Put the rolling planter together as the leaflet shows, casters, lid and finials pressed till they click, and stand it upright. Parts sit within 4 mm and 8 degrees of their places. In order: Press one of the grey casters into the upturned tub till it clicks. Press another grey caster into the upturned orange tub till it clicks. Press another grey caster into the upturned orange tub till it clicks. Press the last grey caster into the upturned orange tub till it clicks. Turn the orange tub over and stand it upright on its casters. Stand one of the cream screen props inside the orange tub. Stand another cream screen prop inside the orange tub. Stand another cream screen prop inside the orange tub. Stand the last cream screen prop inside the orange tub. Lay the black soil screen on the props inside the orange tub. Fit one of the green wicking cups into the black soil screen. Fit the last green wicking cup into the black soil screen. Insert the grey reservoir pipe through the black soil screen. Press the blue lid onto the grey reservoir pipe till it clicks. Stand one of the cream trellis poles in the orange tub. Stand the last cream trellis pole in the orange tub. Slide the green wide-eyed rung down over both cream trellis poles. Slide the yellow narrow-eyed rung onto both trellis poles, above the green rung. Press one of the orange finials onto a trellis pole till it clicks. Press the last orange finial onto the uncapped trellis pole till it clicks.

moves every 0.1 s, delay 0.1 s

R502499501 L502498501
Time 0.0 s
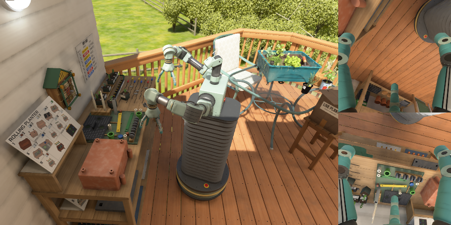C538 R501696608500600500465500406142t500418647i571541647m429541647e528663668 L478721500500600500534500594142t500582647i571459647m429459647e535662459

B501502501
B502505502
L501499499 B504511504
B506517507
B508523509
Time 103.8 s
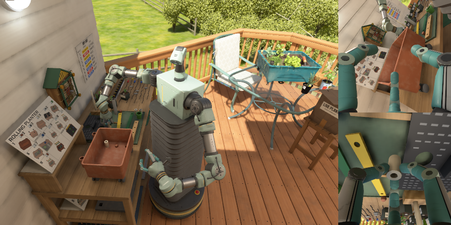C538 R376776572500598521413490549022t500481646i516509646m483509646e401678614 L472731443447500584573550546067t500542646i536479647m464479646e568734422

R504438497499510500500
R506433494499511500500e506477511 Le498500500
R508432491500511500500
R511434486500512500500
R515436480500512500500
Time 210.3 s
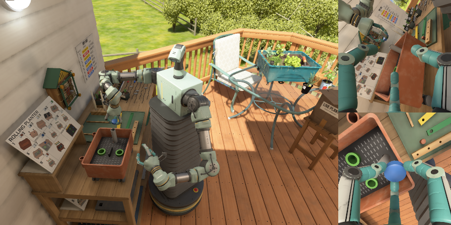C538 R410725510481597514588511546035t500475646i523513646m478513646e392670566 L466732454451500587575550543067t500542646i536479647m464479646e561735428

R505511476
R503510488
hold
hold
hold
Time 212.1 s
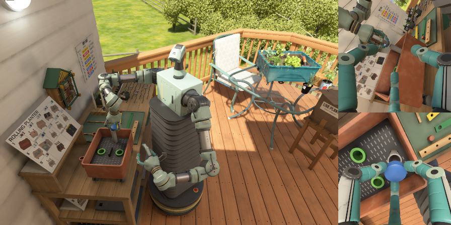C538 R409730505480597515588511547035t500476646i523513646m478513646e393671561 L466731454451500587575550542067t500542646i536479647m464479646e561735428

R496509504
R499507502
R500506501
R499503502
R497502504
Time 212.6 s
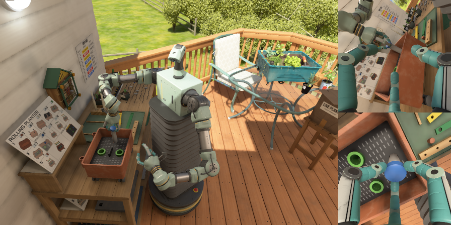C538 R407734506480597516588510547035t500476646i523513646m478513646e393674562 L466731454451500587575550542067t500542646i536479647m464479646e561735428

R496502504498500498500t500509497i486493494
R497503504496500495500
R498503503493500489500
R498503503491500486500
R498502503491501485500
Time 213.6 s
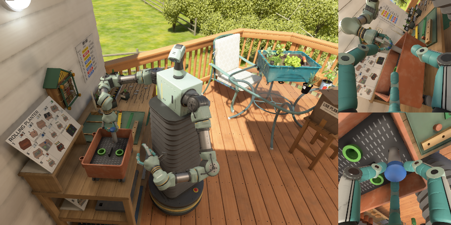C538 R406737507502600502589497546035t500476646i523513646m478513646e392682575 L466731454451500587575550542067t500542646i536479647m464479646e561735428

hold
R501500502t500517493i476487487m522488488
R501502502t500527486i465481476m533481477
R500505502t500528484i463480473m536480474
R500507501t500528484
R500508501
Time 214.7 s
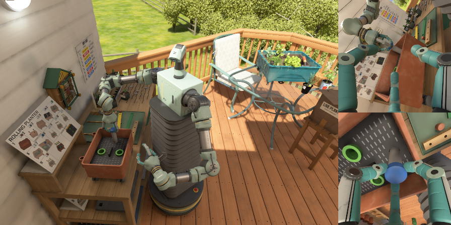C538 R406738506502600501589498546032t500478645i522513645m479514645e392684575 L467731454451500587575550542067t500542646i536479647m464479646e561735428

hold
hold
hold
R501505503
R501501503t500521490i472483484m527483484
R501500503t500507497i489494496m510494496
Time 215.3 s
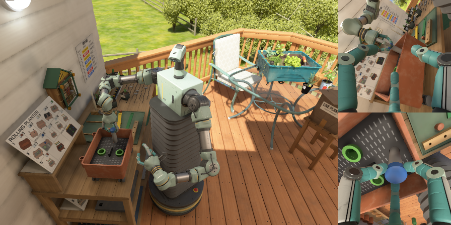C538 R406738507502600502589497546033t500478645i522513645m478513645e392683575 L466731454451500587575550542067t500542646i536479647m464479646e561735428

R501500502t500499500i500500501m500501500
R501500502t500498500i501501500m499501500
Rt500497500i502501500m498501500
Rt500497500i503501499m498501500
Rt500493501i505502500m495502501
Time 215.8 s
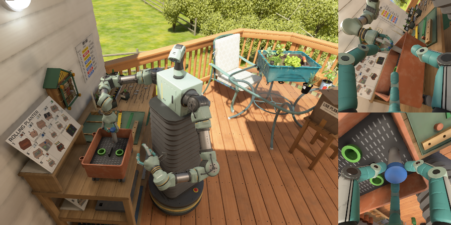C538 R406738507503600502589497546040t500474645i525515646m475515645e392683575 L466731454451500587575550543067t500542646i536479647m464479646e561735428

Rt500493501
hold
R501493501t500503501i496498501m503497501
R501484501t500503501i492495501
R499473505t500504500i496498500m504497500
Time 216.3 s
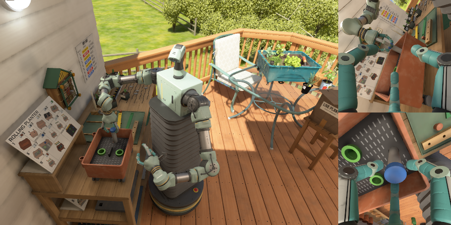C538 R406737507502600502589497546046t500470646i527516647m473516647e392683575 L466731454451500587575550542067t500542646i536479647m464479646e561735428

R495465511t500505500i495497500m505497500
R488463523t500503500i497498499m504498499
R479467536t500508497i489493495m511494495
R472474549t500503499i496498498m504498498
R468482556500500500500t500508497i491495496m510494496
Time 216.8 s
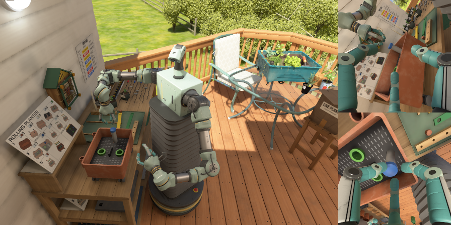C538 R399723517502600502589497546023t500478645i516509644m483510644e391673586 L466731454451500587575550543067t500542646i536479647m464479646e561735428

R466487559t500499501i501501501m499501501
R466491559500500501500t500497502i506503503m495503503
R466493559
R466494559
R466496559
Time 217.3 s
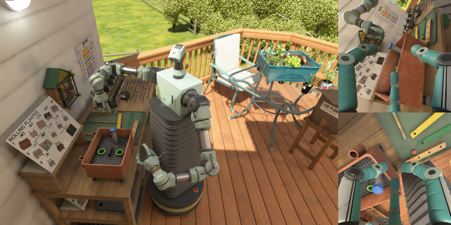C538 R384719543502600501589498546030t500477646i520511646m480512647e396669611 L466731454451500587575550542067t500542646i536479647m464479646e561735428

R466496559
R466497559499500501500
R466497559
R466498559
R466499559
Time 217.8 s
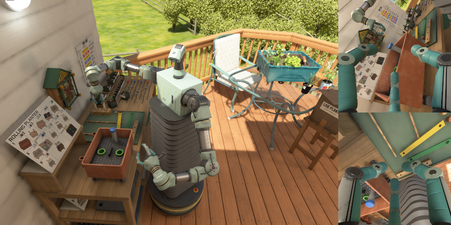C538 R370718565501600500589499546031t500476647i521512646m479512647e402668625 L466731454451500587575550542067t500542646i536479647m464479646e561735428

R466499558
R466499558
R466500558
R466500559500500501500
R466501559
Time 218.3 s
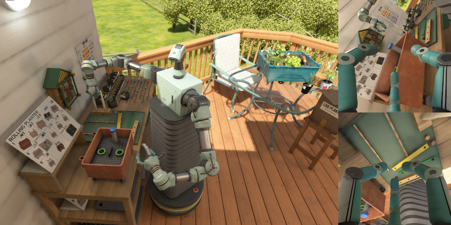C538 R353719593501600500589499546031t500476647i521512646m479512647e409668635 L466731454451500587575550542067t500542646i536479647m464479646e561735428

R466501558
R467503557
R467505556
R469507553
R472510547500500502500
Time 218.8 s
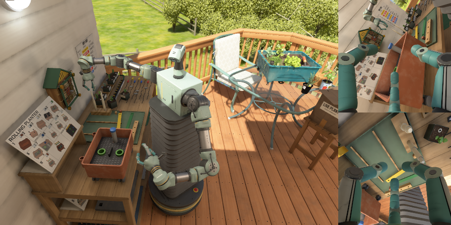C538 R337721618501600500589499546031t500476647i521512646m479512647e406668631 L466731455451500587575550542067t500542646i536479647m464479646e561735428

R479513537
R487516525
R493515514501500501500
R498509506
hold
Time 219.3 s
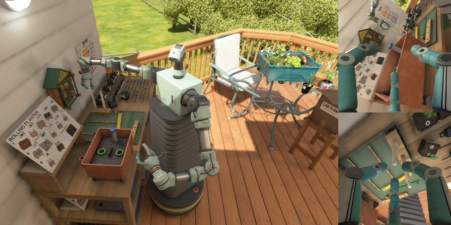C538 R331727630500600499589500546031t500476647i521512646m479512647e401670623 L466731454451500587575550542067t500542646i536479647m464479646e561735428

hold
hold
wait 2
R502498498
R503497497
hold
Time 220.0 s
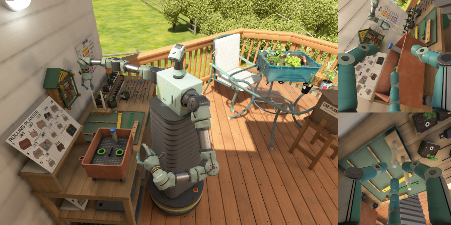C538 R331728629500600500589500546031t500476647i521512646m479512647e401670623 L466731454451500587575550542067t500542646i536479647m464479646e561735428

hold
hold
hold
R503506500
R503514500
R503520500
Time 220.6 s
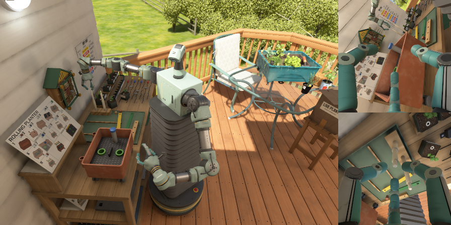C538 R331730629500600500589500546031t500476647i521512646m479512647e402671624 L466731454451500587575550542067t500542646i536479647m464479646e561735428

R502520501t500504500i497498500m504498500
R502515500t500505500i496498500
R502510500t500505500i496498500m505497500
Rt500505500i496498500m505497500
R502501499t500505500i496498500m505497500
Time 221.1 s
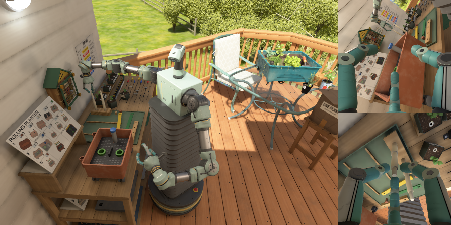C538 R331737629500600500589500546020t500483647i517509647m484509647e402674624 L466731455451500587575550542067t500542646i536479647m464479646e561735428

Rt500505500i496498500m505497500
Rt500505500i496498500m505497500
Rt500505500i496498500m505497500
Rt500505500i496497500m505497500
Rt500501500i495497500m501499499
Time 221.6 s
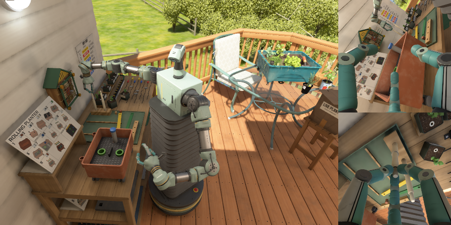C538 R331737629500600500589500546007t500490647i512507647m491506648e402674624 L466731454451500587575550542067t500542646i536479647m464479646e561735428

Rt500504498i494497497m507496496
Rt500512493i486492490m516491489
Rt500515491i484491488m519490487
R502494500m518490488
R503488500t500513493m517490489
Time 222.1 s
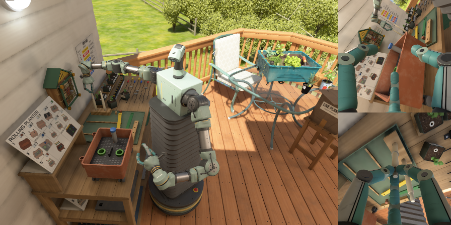C538 R331737629500600500589500546004t500491646i510506646m492505646e402674624 L466731455451500587575550542067t500542646i536479647m464479646e561735428

R503479500t500512493
R503470499
R503459499t500513493i483490489m518489488
R503449498t500515491i481489487m520488486
R506441496t500517490i479488485m522487484
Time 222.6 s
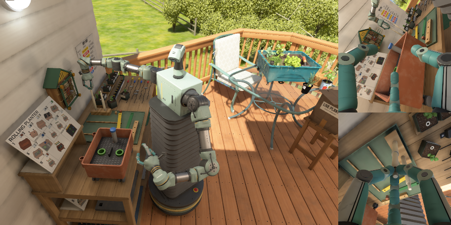C538 R331726629500600500589500546004t500491646i510506646m492505646e402670624 L466731455451500587575550542067t500542646i536479647m464479646e561735428

R511436491t500518489i478487484m523487483
R517436483
R523439476
R528446467
R531454458e511481511
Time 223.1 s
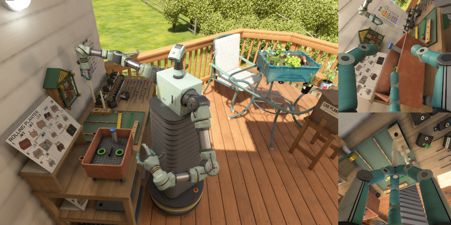C538 R336700623499600500589501546004t500491646i510505646m492505646e405658628 L466731454451500587575550542067t500542646i536479647m464479646e561735428

R533463451e510480508
R534470445
R534476442
R533481440
R531484438
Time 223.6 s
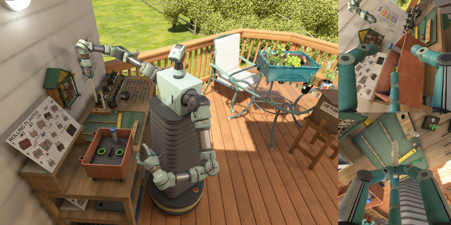C538 R350686601499600500589501546004t500491646i510505646m492505646e409651632 L466731454451500587575550542067t500542646i536479647m464479646e561735428

R530487437
R528489436
R527491436e487489472
R525493435
R524494435
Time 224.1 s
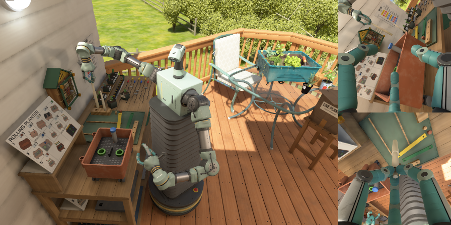C538 R362681571499600500589500546004t500491646i510505646m492505646e405647622 L466731454451500587575550542067t500542646i536479647m464479646e561735428

R522494434i477488484m523486483
R520495434
R518496433
R516496433
R513497433
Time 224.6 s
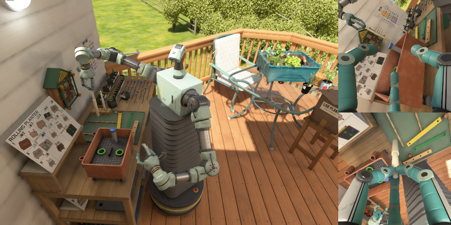C538 R370680545500600500589500546003t500491646i510506646m492505646e399644607 L466731454451500587575550542067t500542646i536479647m464479646e561735428

R510497433
R507498437
R503498443
R499498453
R496498464
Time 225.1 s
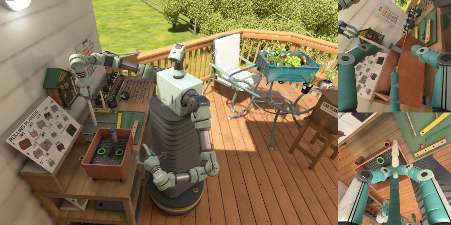C538 R372679515500600500589500546003t500491646i510506646m492505646e396641579 L466731454451500587575550542067t500542646i536479647m464479646e561735428

R496499477
R497499488
hold
hold
hold
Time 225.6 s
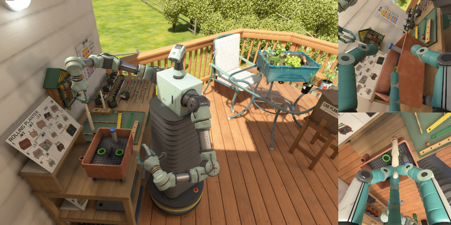C538 R371679508500600500589500546003t500491646i510506646m492505646e397641571 L466731454451500587575550542067t500542646i536479647m464479646e561735428

hold
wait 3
R501499503
R500499504
hold
hold
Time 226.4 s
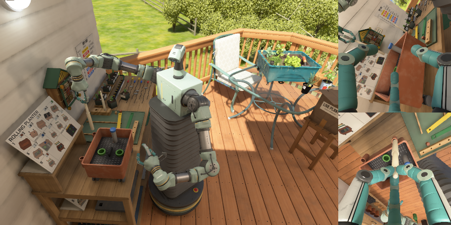C538 R371679509500600500589500546003t500491646i510506646m492505646e397641572 L466731454451500587575550542067t500542646i536479647m464479646e561735428

hold
R501507500499500499500
R501515498499500498500
R501520499499500498500
R501518500
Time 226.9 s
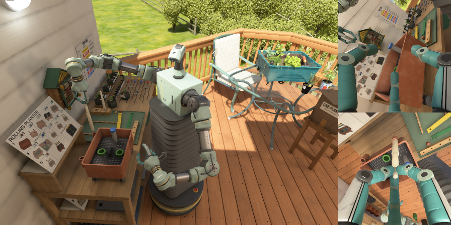C538 R371683508501600499589500546003t500491646i510506646m492505646e396644572 L466731454451500587575550542067t500542646i536479647m464479646e561735428

R501513501
R501509501
R501506501
R501505501
R501504501
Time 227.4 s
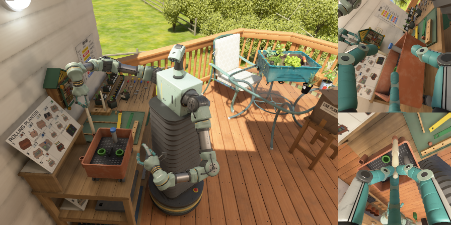C538 R371688508502600499589499546003t500491646i510506646m492505646e395647573 L466731454451500587575550542067t500542646i536479647m464479646e561735428

hold
hold
hold
R502505502m524487483e498510499
R502513502
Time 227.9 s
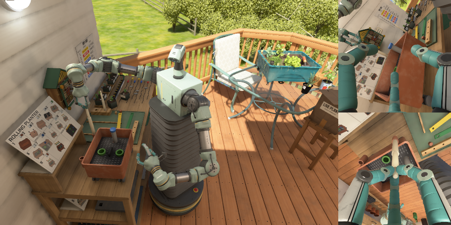C538 R371690508502600499589499546003t500491646i510506646m492505646e394648573 L466731454451500587575550542067t500542646i536479647m464479646e561735428

R501522501
R500527501
R500528501
R501527502
R502523501
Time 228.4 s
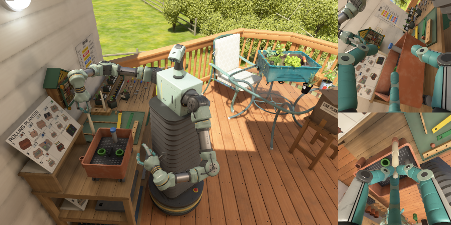C538 R370701508502600499589499546003t500491646i510506646m492505646e392657574 L466731454451500587575550542067t500542646i536479647m464479646e561735428

R502518501
R501510501
hold
R501500501
hold
hold
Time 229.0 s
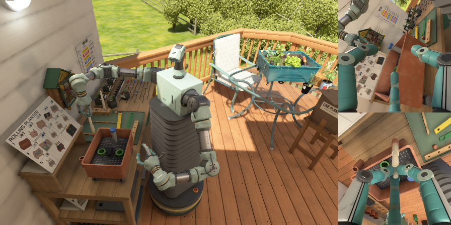C538 R371706508502600499589499546006t500490647i511506646m491505647e392660575 L466731454451500587575550542067t500542646i536479647m464479646e561735428

Rt500509495i488494493m513493492
Rt500500501i499500500m501500500
Rt500499500i501501500m499501500
Rt500498500i502501500m498501500
Rt500497499i503501499m497501499
Rt500491500i507504500m492504500
Rt500490500i508505500m491505500
R501498502i505503500
Ri502501500m497502500
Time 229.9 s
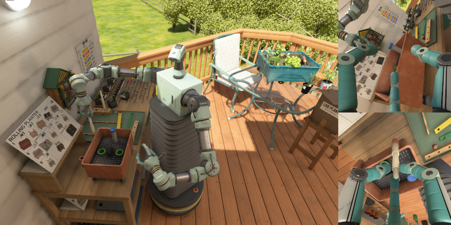C538 R371706508502600499589499546024t500480646i518511646m483510646e392660575 L466731454451500587575550542067t500542646i536479647m464479646e561735428

Ri500500501
hold
hold
R501489501t500498500i502501500m498501500
R501479503
R499474513
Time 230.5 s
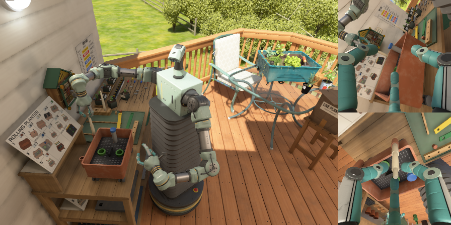C538 R371705508502600499589499546029t500477646i520512647m480511646e392658575 L466731454451500587575550542067t500542646i536479647m464479646e561735428

R497475527
R494481545
R493488558
R491494566
R491496568
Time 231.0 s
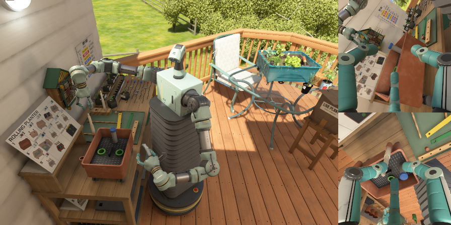C538 R368696523501600498589499546032t500477646i521512647m479512647e393654591 L466731454451500587575550542067t500542646i536479647m464479646e561735428

R491498568
R491498568
R491499567
R491499567501500501500
R491501567
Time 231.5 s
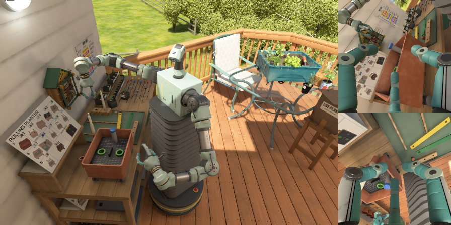C538 R364696553502600498589499546032t500477646i521512647m479512647e399655615 L466731454451500587575550542067t500542646i536479647m464479646e561735428

R492501568
R492502568
R491503568
R491505567
R491506566
